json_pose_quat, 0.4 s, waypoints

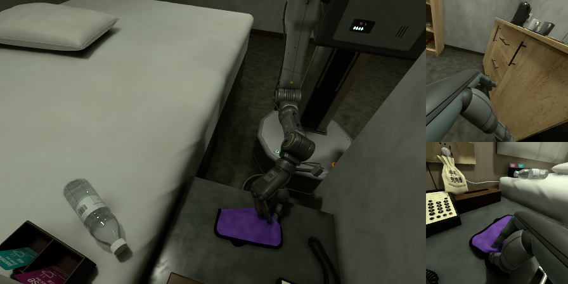R 719 -214 20, 46 26 -85, 55 -83 5, 2, tips 17 35 148, 21 56 148, 8 54 75, -12 51 66, -26 50 60. L 471 460 116, 81 -7 -59, -1 -100 10, 114, tips 18 13 147, 25 -124 148, 5 -124 149, -15 -125 145, -33 -123 122. Camera 1041 -339 670, -66 -15 -74, -27 96 5
{"right": {"position": [0.719, -0.214, 0.020], "rotation": [0.057, -0.918, -0.284, -0.269], "gripper": 0.002, "thumb": [0.017, 0.035, 0.148], "index": [0.021, 0.056, 0.148], "middle": [0.008, 0.054, 0.075], "ring": [-0.012, 0.051, 0.066], "little": [-0.026, 0.050, 0.060]}, "left": {"position": [0.471, 0.460, 0.116], "rotation": [0.046, 0.891, 0.016, 0.452], "gripper": 0.114, "thumb": [0.018, 0.013, 0.147], "index": [0.025, -0.124, 0.148], "middle": [0.005, -0.124, 0.149], "ring": [-0.015, -0.125, 0.145], "little": [-0.033, -0.123, 0.122]}}

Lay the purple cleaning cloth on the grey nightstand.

{"right": {"position": [0.718, -0.211, 0.019], "rotation": [0.056, -0.919, -0.281, -0.271], "gripper": 0.000, "thumb": [0.019, 0.050, 0.144], "index": [0.023, 0.042, 0.142], "middle": [0.008, 0.053, 0.075], "little": [-0.026, 0.049, 0.060]}, "left": {"position": [0.471, 0.460, 0.117]}}
